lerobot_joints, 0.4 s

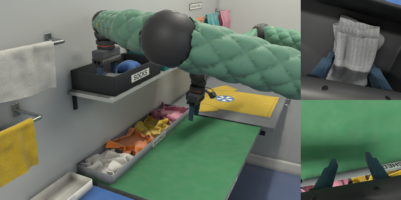R joints 94 44 -107 117 80 -74 75, 688 -145 103, 9 0 -100, 0 100 0, 60. L joints 114 41 -110 87 108 -87 42, 875 261 359, 0 -1 -100, 0 100 -1, 68. Torso joints 651. Base. Camera 206 1148 684, 46 -82 -34, -88 -48 -1
{"right_j1.pos": 94.4, "right_j2.pos": 44.5, "right_j3.pos": -107.5, "right_j4.pos": 117.4, "right_j5.pos": 80.2, "right_j6.pos": -74.2, "right_j7.pos": 74.5, "right_grip.pos": 55, "left_j1.pos": 114.4, "left_j2.pos": 41.1, "left_j3.pos": -110.4, "left_j4.pos": 87.0, "left_j5.pos": 108.1, "left_j6.pos": -86.6, "left_j7.pos": 42.2, "left_grip.pos": 62, "t1.pos": 651.4, "forward.pos": 0.0, "left.pos": 0.0, "turn_left.pos": 0.0}

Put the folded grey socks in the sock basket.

{"right_j1.pos": 94.4, "right_j2.pos": 44.5, "right_j3.pos": -107.5, "right_j4.pos": 117.4, "right_j5.pos": 80.2, "right_j6.pos": -74.3, "right_j7.pos": 74.5, "right_grip.pos": 55, "left_j1.pos": 114.3, "left_j2.pos": 41.1, "left_j3.pos": -110.4, "left_j4.pos": 87.1, "left_j5.pos": 108.1, "left_j6.pos": -86.5, "left_j7.pos": 42.2, "left_grip.pos": 95, "t1.pos": 651.3, "forward.pos": 0.0, "left.pos": -0.1, "turn_left.pos": 0.0}
